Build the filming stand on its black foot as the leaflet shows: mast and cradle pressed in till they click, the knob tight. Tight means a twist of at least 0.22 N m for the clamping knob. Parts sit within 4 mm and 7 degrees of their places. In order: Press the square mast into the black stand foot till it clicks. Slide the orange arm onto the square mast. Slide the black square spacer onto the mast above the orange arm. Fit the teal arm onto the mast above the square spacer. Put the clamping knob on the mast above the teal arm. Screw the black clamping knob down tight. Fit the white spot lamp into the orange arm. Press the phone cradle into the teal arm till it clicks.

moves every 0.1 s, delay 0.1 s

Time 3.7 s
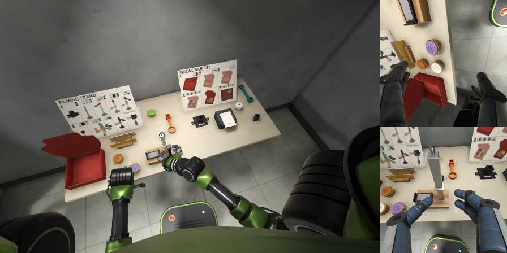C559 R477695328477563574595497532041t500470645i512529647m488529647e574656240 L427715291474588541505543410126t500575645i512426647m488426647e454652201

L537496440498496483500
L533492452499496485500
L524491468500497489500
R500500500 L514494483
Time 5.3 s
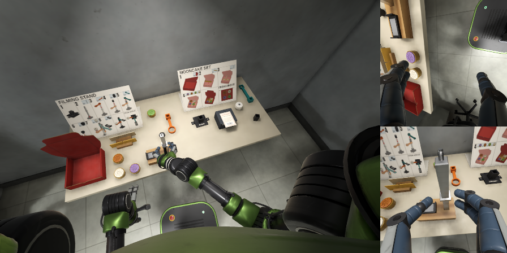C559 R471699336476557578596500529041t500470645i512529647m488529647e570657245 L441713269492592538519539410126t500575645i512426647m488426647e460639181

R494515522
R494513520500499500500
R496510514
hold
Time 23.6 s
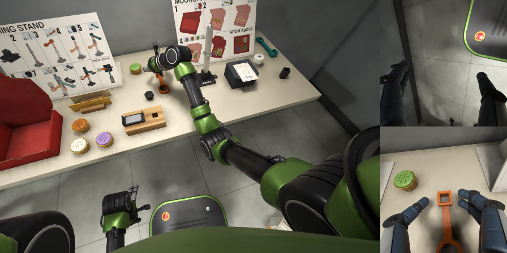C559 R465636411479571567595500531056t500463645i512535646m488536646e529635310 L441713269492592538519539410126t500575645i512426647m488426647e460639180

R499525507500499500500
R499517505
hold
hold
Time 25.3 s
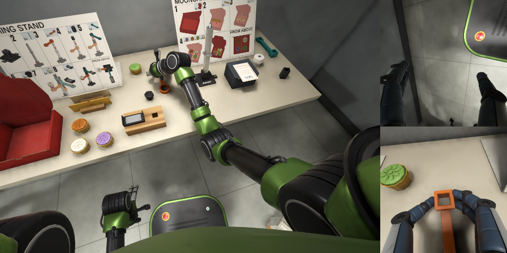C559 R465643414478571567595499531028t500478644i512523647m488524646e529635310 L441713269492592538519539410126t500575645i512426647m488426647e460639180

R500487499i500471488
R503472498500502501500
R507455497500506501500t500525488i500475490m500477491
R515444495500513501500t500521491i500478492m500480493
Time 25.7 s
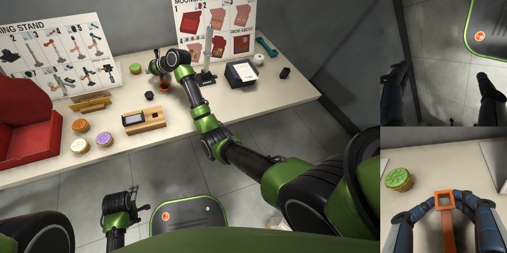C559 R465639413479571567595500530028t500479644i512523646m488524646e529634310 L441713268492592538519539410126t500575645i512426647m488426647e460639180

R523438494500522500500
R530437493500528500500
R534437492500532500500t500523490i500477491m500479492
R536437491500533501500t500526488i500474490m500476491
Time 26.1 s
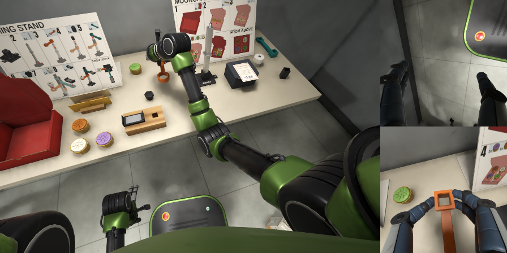C559 R473620412494571570600500508028t500478644i512523646m488524646e526632312 L441713268492592538519539410126t500575645i512426647m488426647e460639180

R536437491500534501500t500529486i500472489m500474490
R536437492500534501500t500531485i500471488m500473489
R536437492500534500500
R536437492500534500500
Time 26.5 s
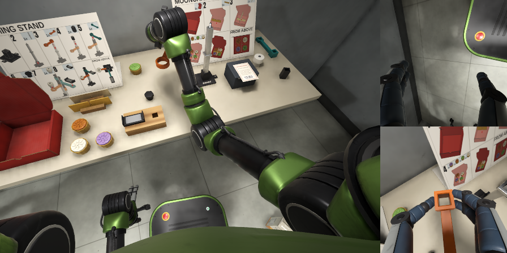C559 R485600409519571568596501471027t500479644i512523646m488523646e521625316 L441713269492592538519539410126t500575645i512426647m488426647e460639180

R536437492500534500500
R537439492500534500500
R538441493500534500500
R540448494500533499500
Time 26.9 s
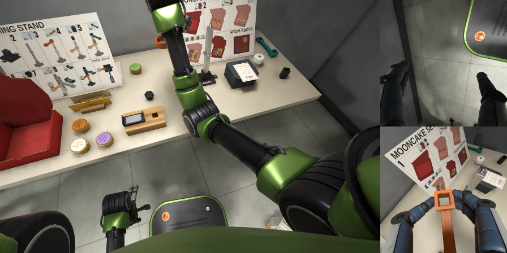C559 R495582407540571558581502442027t500479644i512523646m488523646e514613322 L441713269492592538519539410126t500575645i512426647m488426647e460639180

R542456496500533499500
R546473500500533499500
R551492504499532499500
R547510505499527499500t500528487i500472489m500474490
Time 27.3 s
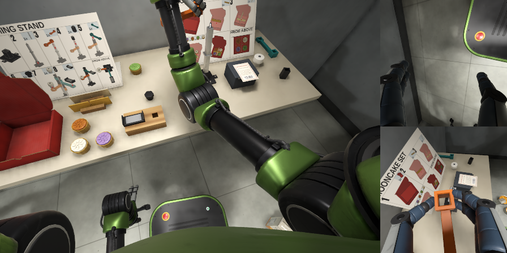C559 R511567406560571536550501414027t500479644i512523646m488523646e511599328 L441713269492592538519539410126t500575645i512426647m488426647e460639180

R534522504499519499500t500522491i500477491m500479492
R519522502
R508515500t500521492i500478492m500480493
R503506499500502499500
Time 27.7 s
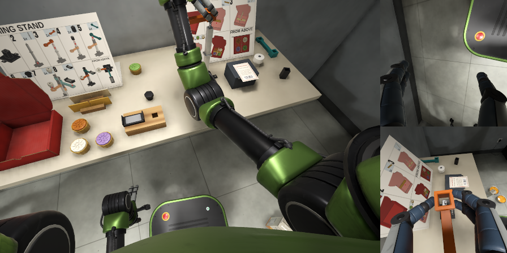C559 R521572407567571522532500405028t500478644i512523646m488523646e515600330 L441713268492592538519539410126t500575645i512426647m488426647e460639180

hold
R501500499
hold
hold
hold
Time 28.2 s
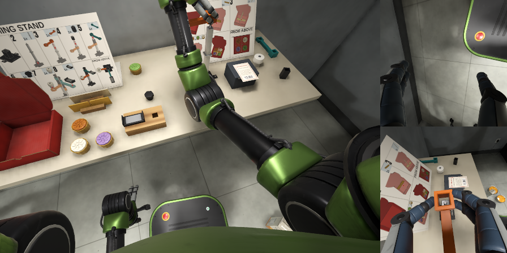C559 R522574407568571521530499405028t500478644i512523646m488523646e516601330 L441713268492592538519539410126t500575645i512426647m488426647e460639180

R501504499499502501500
R501508499498504501500
R501513499498504501500
R501515499
R501516499
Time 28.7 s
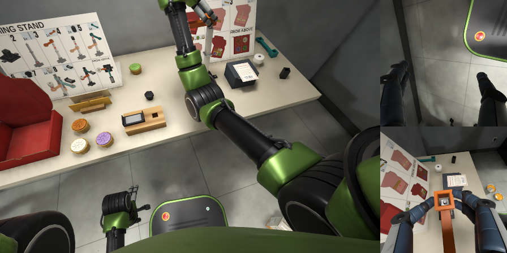C559 R522577407568571518527498404028t500478644i512523646m488523646e516601330 L441713268492592538519539410126t500575645i512426647m488426647e460639180

R501514499
R501509499
Rt500523491i500477491m500479492
Rt500521492i500478492m500480493
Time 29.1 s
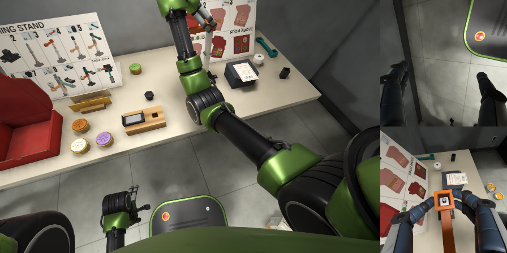C559 R522582407568571517527498404028t500478644i512523646m488523646e517604329 L441713268492592538519539410126t500575645i512426647m488426647e460639180

hold
hold
R501509499
R500519499
R500529499
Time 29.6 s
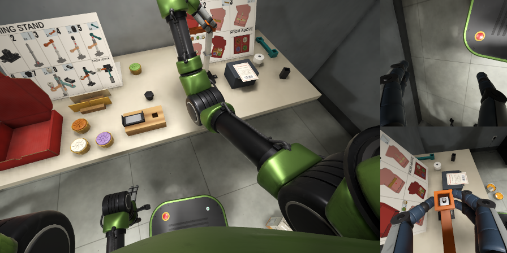C559 R522582407568572517527498404028t500478644i512523646m488523646e517605329 L441713268492592538519539410126t500575645i512426647m488426647e460639180

R500533499
R500535499
R500535499
R500535499
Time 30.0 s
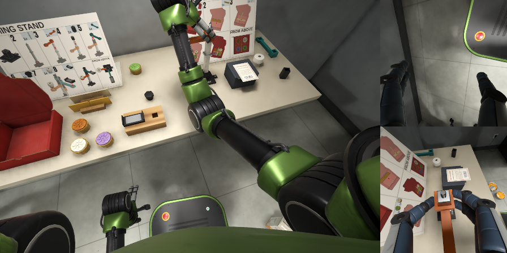C559 R522591407568572517527498404028t500478644i512523646m488523646e519612326 L441713268492592538519539410126t500575645i512426647m488426647e460639180

R500534499
R500528499
R500521499
R500512499
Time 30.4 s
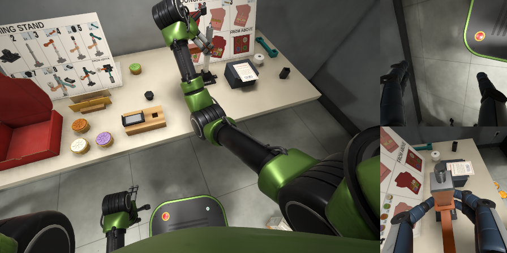C559 R522604407568571517527498404028t500478644i512523646m488523646e521618322 L441713268492592538519539410126t500575645i512426647m488426647e460639180

hold
Rt500524490i500475490m500477491
Rt500527488i500473488m500475490
Rt500530486i500471487m500472488
hold
Rt500516494i500485495m500486495
Rt500499500i500500501m500500501
Rt500498500i500501500m500502500
Rt500498500i500503500m500503500
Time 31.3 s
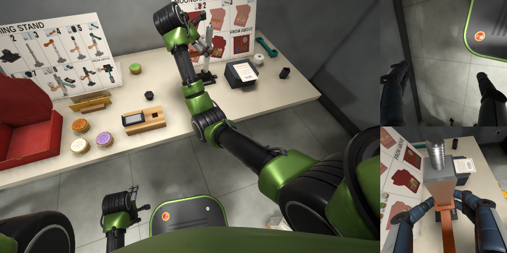C559 R522606407568571517527498404029t500477644i512523646m488524646e521620321 L441713269492592538519539410126t500575645i512426647m488426647e460639180

Rt500497500i500503500m500503500
Ri500503500m500503500
hold
Rt500498500i500502500
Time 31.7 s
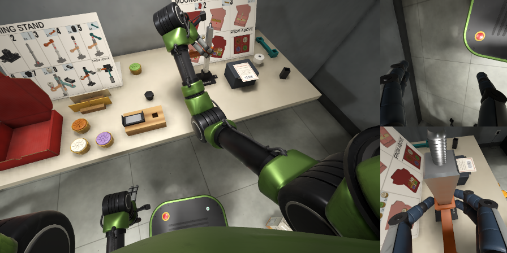C559 R522607407568572517527498404035t500474645i512526647m488527646e521620321 L441713269492592538519539410126t500575645i512426647m488426647e460639180

R498493498t500494501i500505500m500505500
R491482497t500494501i500505500
R490470496501501500500t500495501
R496462497502503500500t500497500
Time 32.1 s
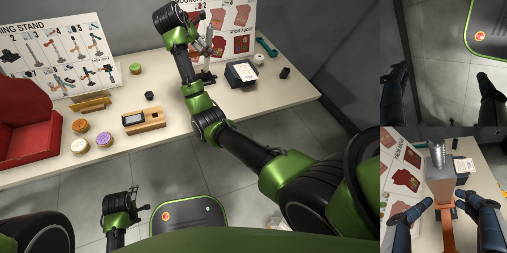C559 R522606407568572517527498404043t500470645i512530647m488530646e520619321 L441713268492592538519539410126t500575645i512426647m488426647e460639180

R517460500505507500500
R543463504507511501500
R564467505509514501500
R576468504510516501500
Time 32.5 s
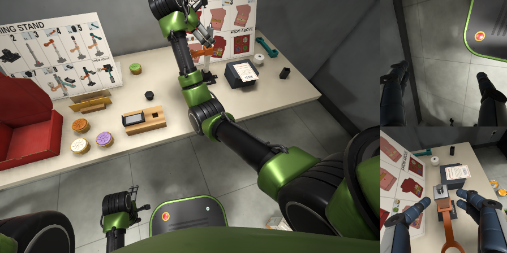C559 R525593407569571516521502402050t500466645i512532647m488533646e520613325 L441713269492592538519539410126t500575645i512426647m488426647e461639180

R580470499511517501500
R581471495511517500500
R580473490511517500500
R580475485510516500500
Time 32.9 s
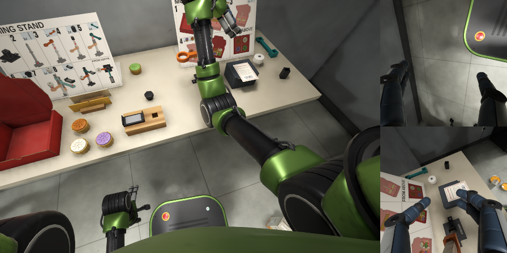C559 R549583407570571511502514401050t500466645i512532647m488533646e530612330 L441713268492592538519539410126t500575645i512426647m488426647e460639180

R580478480510516501500
R581482476509515502500
R580491474508514503500
R578503473506512505500
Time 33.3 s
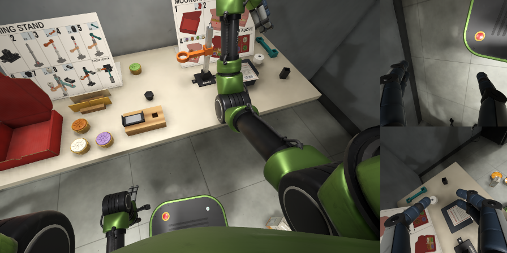C559 R575576402571570507485525404050t500466645i512532647m488533646e542612334 L441713268492592538519539410126t500575645i512426647m488426647e460639180

R566522479502506507500
R549544491496498509500
R529563505491491510500
R512573518487488509500 L500500500
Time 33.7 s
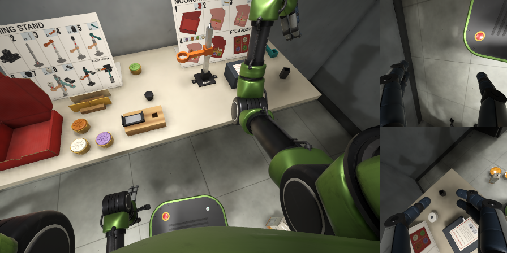C559 R598581395566575503475526407050t500466645i512532647m488533646e557617332 L441713269492592538519539410126t500575645i512426647m488426647e460639180

R505577526486488507500
R507577530486490505500
R518573530488493502500
R533566528490497498500
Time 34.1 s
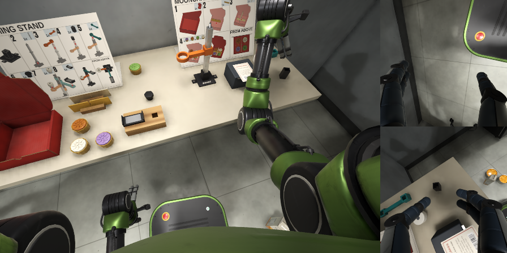C559 R601603401559580500484512402050t500466645i512532647m488533646e562625326 L441713269492592538519539410126t500575645i512426647m488426647e460639180

R542552522493500495500
R544536514496502494500
R536520507498503495500
R522508502
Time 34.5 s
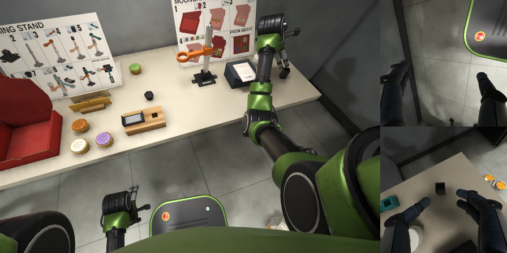C559 R613625410561578492487500401050t500466645i512533647m488533646e566626324 L441713269492592538519539410126t500575645i512426647m488426647e460639180

hold
hold
hold
hold
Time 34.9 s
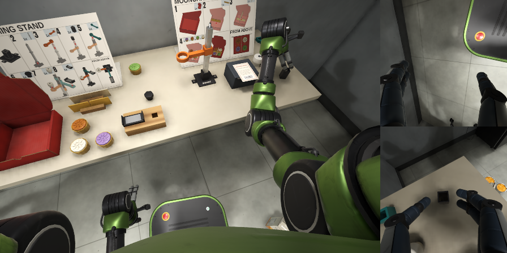C559 R619627411563577490485500401050t500466645i512533647m488533646e568625325 L441713269492592538519539410126t500575645i512426647m488426647e460639180

R502507499
R504516499
R507524499
R508527499
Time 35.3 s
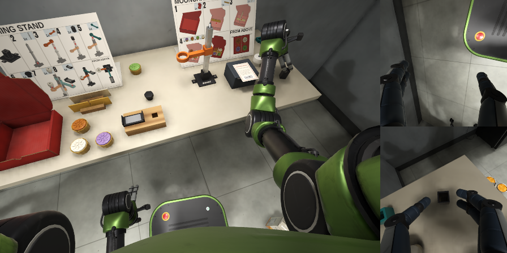C559 R619629411563577490485500401050t500466645i512533647m488533646e569626324 L441713269492592538519539410126t500575645i512426647m488426647e460639180

R508527499
R507524498
R504516498
hold
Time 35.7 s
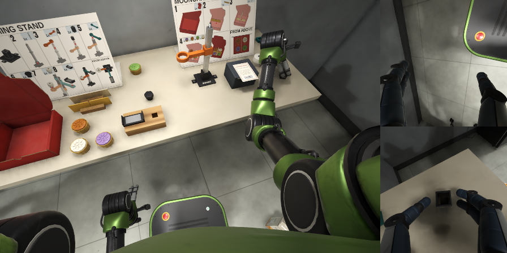C559 R622639411563577490485500401050t500466645i512533647m488533646e569629321 L441713269492592538519539410126t500575645i512426647m488426647e460639180

R500502499
hold
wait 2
Rt500508500i500491500m500492500
Rt500512500i500488500m500488500
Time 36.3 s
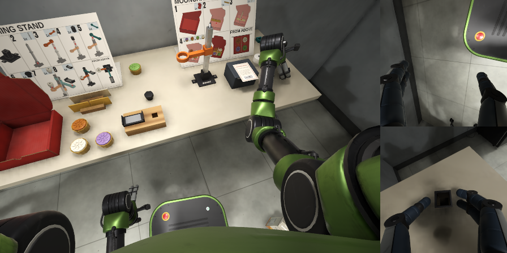C559 R622640411563577490485500401050t500466645i512533647m488533646e570630320 L441713269492592538519539410126t500575645i512426647m488426647e460639180

Rt500512500i500488500m500488500
Rt500502500i500499500m500499500
Rt500509497i500492498m500493498
Rt500521491i500483494m500483494
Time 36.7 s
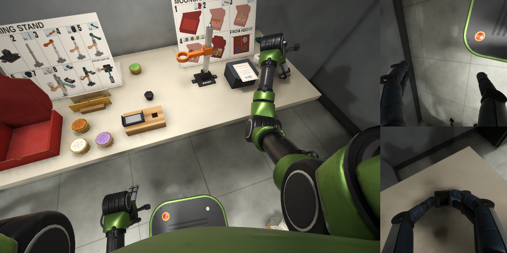C559 R622640411563577490485500401028t500477645i512522647m488522647e570630320 L441713269492592538519539410126t500575645i512426647m488426647e460639180

Rt500532484i500473489m500474490
Rt500531483i500473488m500474489
R500494499t500530484
R500485499t500529485
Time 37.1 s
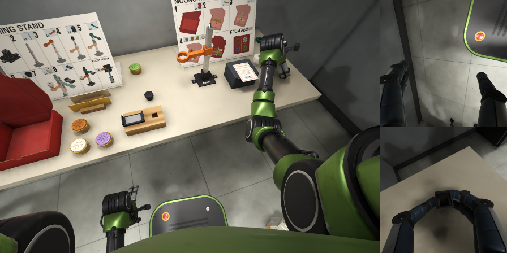C559 R622640411563577490485500401022t500481643i512520646m488520646e570630320 L441713269492592538519539410126t500575645i512426647m488426647e460639180

R496472499
R490460499500499500500m500474489
R476452498501496500500
R460449496501493501500
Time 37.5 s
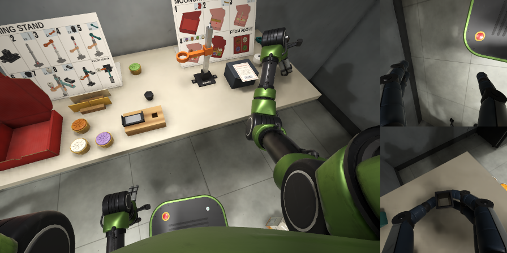C559 R622635411563577490485500401022t500481643i512520646m488520646e569628322 L441713269492592538519539410126t500575645i512426647m488426647e460639180

R446448495501491501500
R438449494501490501500
R435450494501489501500
R435450494501489502500
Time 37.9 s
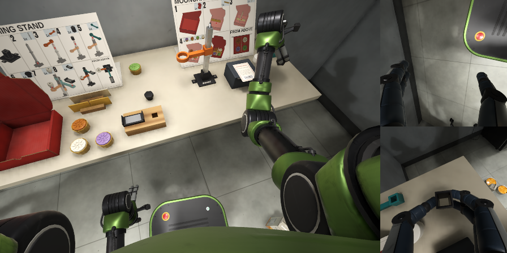C559 R607617410563577497494501400021t500481643i512520646m488520646e564625325 L441713269492592538519539410126t500575645i512426647m488426647e460639180

R435450494500489502500
R435450494500489502500
R435450494500489502500
R435450494501488502500
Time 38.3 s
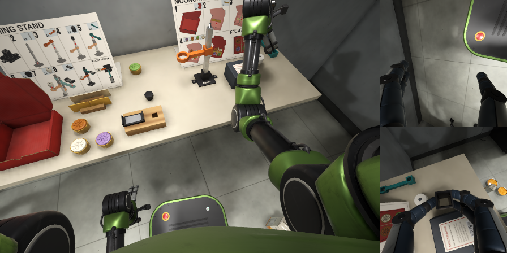C559 R586601409562578506507502400021t500481643i512520646m488520646e554621329 L441713269492592538519539410126t500575645i512426647m488426647e460639180

R436451494501488502500
R436451494501488502500
R436451494500489502500
R435450494500489502500
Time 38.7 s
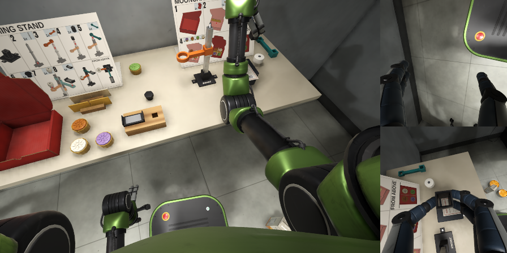C559 R565585408559579515520503402021t500481643i512520646m488520646e543612334 L441713269492592538519539410126t500575645i512426647m488426647e460639180

R434451494500490501500
R433454494500490501500
R433465496500494499500
R434481499499499495500
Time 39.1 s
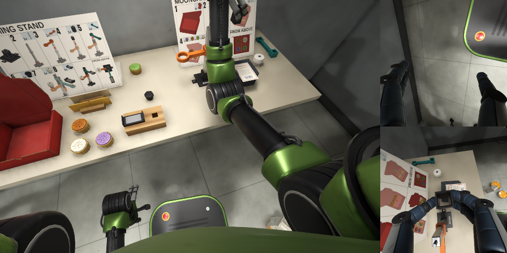C559 R546572406556580521530504405021t500481643i512520646m488520646e531600337 L441713269492592538519539410126t500575645i512426647m488426647e460639180

R444499501498502494500
R462514502499503494500
R481518501
R494514500
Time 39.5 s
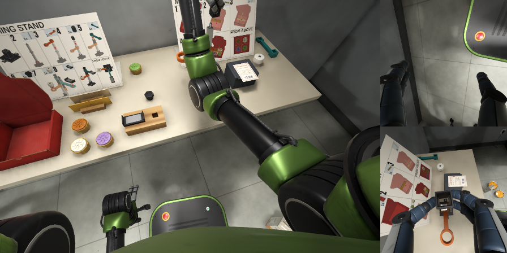C559 R524567406560578520532500405021t500481643i512520646m488520646e518594334 L441713269492592538519539410126t500575645i512426647m488426647e460639180

R499507499500501500500
Rt500528486i500472487
hold
hold
